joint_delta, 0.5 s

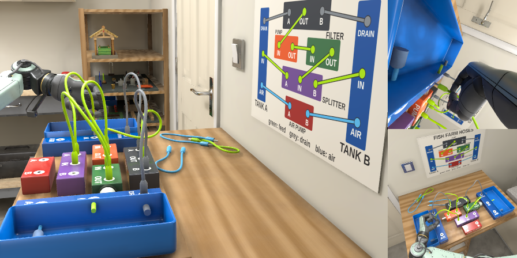R joints -56 25 84 -73 -91 -14, 573 299 123, 37 -89 -28, 91 41 -10, 0, tips 21 46 128, 25 63 131, 8 54 76, -13 52 68. Torso joints 699. Base. Camera 584 -833 371, 22 94 -25, 97 -22 0

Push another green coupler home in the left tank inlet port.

R499497494501502514500t505524484i506478483m500500501r500500500 B500500500
